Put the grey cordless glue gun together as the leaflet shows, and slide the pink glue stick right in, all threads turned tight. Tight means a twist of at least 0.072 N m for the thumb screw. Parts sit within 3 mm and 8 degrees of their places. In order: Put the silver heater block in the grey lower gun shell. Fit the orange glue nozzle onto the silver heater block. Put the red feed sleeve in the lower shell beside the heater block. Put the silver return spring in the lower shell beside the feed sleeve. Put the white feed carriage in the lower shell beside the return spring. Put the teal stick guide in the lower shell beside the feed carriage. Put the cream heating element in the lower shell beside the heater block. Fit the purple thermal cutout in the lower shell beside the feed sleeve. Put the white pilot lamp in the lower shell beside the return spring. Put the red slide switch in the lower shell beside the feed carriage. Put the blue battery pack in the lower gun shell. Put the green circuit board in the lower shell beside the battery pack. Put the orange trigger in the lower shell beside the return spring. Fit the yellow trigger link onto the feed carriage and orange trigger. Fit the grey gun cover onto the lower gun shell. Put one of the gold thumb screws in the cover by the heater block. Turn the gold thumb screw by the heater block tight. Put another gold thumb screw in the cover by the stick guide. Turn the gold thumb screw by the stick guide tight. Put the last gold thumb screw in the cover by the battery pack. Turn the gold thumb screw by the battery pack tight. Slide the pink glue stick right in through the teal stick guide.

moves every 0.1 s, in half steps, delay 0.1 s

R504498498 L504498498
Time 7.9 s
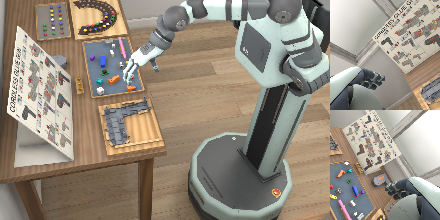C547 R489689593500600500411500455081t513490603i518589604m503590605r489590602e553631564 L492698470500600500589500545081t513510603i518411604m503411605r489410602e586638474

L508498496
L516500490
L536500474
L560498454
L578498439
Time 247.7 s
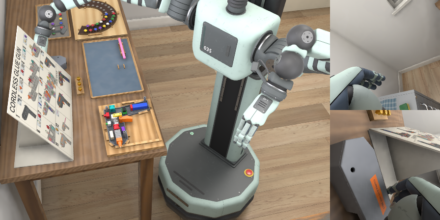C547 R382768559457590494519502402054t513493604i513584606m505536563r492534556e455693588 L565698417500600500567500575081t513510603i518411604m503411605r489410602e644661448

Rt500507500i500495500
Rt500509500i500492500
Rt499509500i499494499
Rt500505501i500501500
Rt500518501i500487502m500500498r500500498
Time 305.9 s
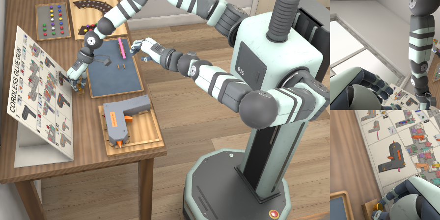C547 R430768525501600501427502432003t512529604i513551606m506537555r492535549e501679564 L489704501443571542559570460018t513478605i517449606m504447605r490447602e564670409

L502572502t500495500i500506500m500505500r500505500
L504574500t499495500i500506500m500505500r500505500
L502576500t499495500m500505500r500505500
L502576500t500495500m500505500r500504500e482564502
L502576498t500495500r500503500
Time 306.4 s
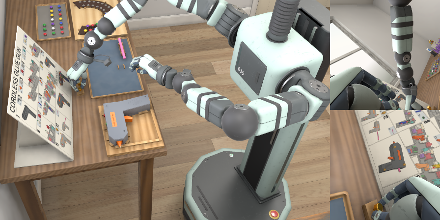C547 R430768525501600501427502432003t512529604i513551606m506538554r492535549e501679564 L487724503442569543556572460002t512471605i517457606m504455606r490455602e557684411

L504576498t500495500
L502574498t500497499i500502499m500501499
L502572500t501493497i500505498m500502498
L502572500t501488495i499508497m500504498
L504568500t501496499i500503499m500501500
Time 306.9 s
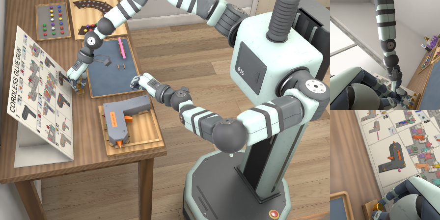C547 R430768525501600501427502432003t512529604i513551606m506538554r492535549e501679564 L487744503442570543557572459000t512466604i518458605m504459605r490458602e553699412

L504552498e498548508
L502530500t501497499i500503499
L502512498
hold
hold
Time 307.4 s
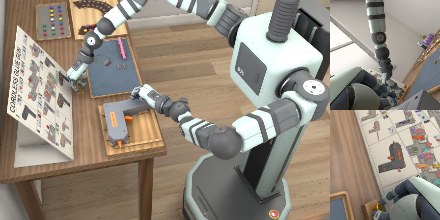C547 R430768525501600501427502432003t512529604i513551606m506538554r492535549e501679564 L487755503442569543556572459000t512466604i518458605m504459605r490458602e552708414

hold
hold
Rt502505499
R504498500 L502498496
hold
hold
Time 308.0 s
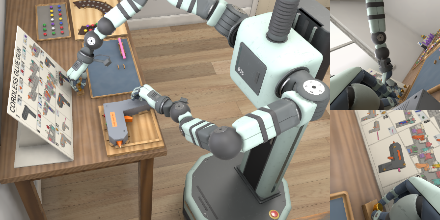C547 R430768525501600501427502432003t513528604i513551606m506537554r492535549e501679564 L487755503442569543556572459000t512466604i518458605m504459605r490458602e553708414

hold
hold
hold
hold
hold
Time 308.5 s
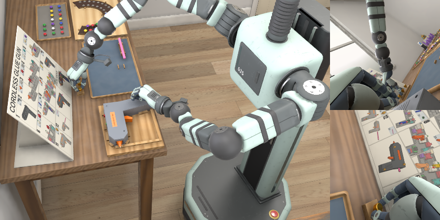C547 R430768525501600501427501432003t513528604i513551606m506537554r492535549e501679565 L487755503442570543556572459000t512466604i518458605m504459605r490458602e553708414

hold
R504488500 L502500498
R504476500 L502504498500500502500
R502452498 L504510498
R504436498500498500500 L504516498
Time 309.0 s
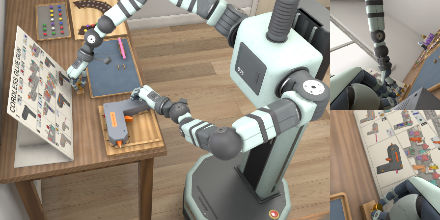C547 R430765525501600501427502432003t513528605i513550606m506537554r492535549e502678565 L487756503442569543556572460000t512466604i518458605m504459605r490458602e553709414

R512432490500494500500 L504516498
R522446478500488500500 L502512498
R538466452500478500500e508480496 L502510498
R556486430500466500500 L502510498t501493498i499506498m500502499
R569496416500458500500 L502512498t501489495i499509496m500504498
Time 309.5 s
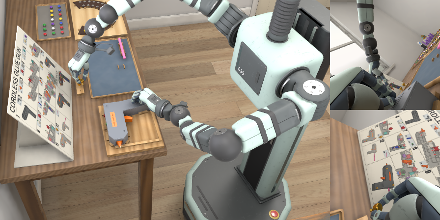C547 R436753518501600501436501424003t514528605i513550606m506537554r492535549e505669566 L487759502441569543556573460000t512463603i518457606m504458605r490458602e553711415

R571498413500454500500
R573500411500454500500 L500510500
R575500411500456500500 L500508500t501501500i499504499m500502499
R575500413500456500500 Lt501500500i499506498m500503499r500504500
R575498411500454500500
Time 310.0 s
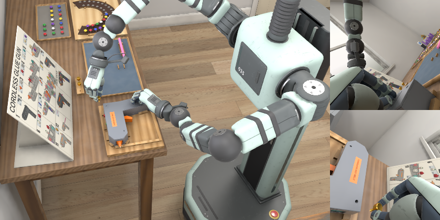C547 R454753496500600501471501404003t514528605i513550606m506537554r492535549e505666558 L487760502441569543556573460000t512460602i519456606m503459605r490458602e553712415

R573500413500454500500 Lm501503499
R573500413498456500500 Lt501499500i498507497
R571506417500458500500
R565510422500460500500e494516444
R546510444500472500500
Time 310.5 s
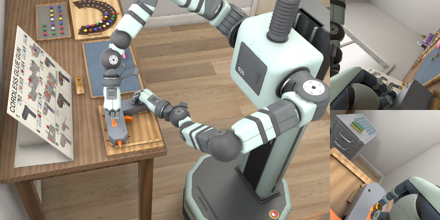C547 R472753473499600502510502401003t514528605i513550606m506537554r492535549e505665544 L487760502441569543556573460000t512460602i519457606m503458605r490462602e553712415

R526506470498484500500
R512502488t500506498 L502508500
hold
R500498500500500500500
hold
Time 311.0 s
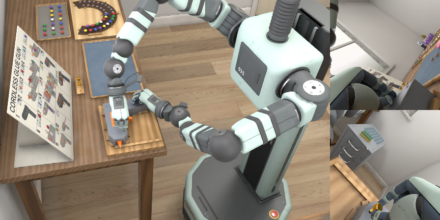C547 R477755467499600501521501402003t513528604i513550606m506537554r492535549e505667538 L487760502441568543556573460000t512460602i519457606m504458606r490462602e553712415

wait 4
R500500502
hold
hold
hold
L502510500
L502514500
L502516500
